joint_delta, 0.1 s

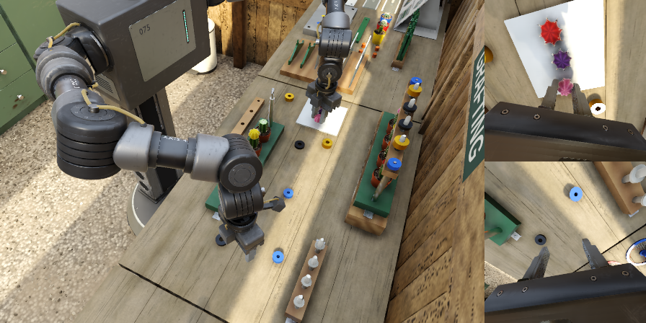R joints 106 26 -120 80 -70 19 -108, 604 -273 112, -1 0 -100, 95 -32 -1, 64. L joints 101 37 -120 105 -65 2 53, 507 292 35, 0 1 -100, 97 -23 0, 27. Torso joints 710. Camera 818 -540 847, -38 49 -78, 79 61 0

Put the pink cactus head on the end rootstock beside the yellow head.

R500501500500500500499500 L531484523521470528541498
